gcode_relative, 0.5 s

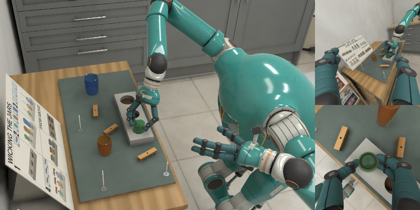R 474 -68 60, 35 31 -88, 68 -73 1, 37, tips 0 -26 145, 12 28 147, -12 27 147. L 386 295 312, 61 -79 -7, -76 -56 -33, 126, tips 0 75 145, 12 -74 147, -12 -74 147. Camera 784 960 1040, -26 -73 -64, -95 31 4

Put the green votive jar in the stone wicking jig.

T1 G91 G1 X0.2 Y0.0 Z-2.1 A0.0 B0.0 C0.0 S41.6
T1 M100 (thumb) 0.0 -12.4 2.9
T1 M100 (index) 0.0 11.4 1.9
T1 M100 (middle) 0.0 11.2 1.8
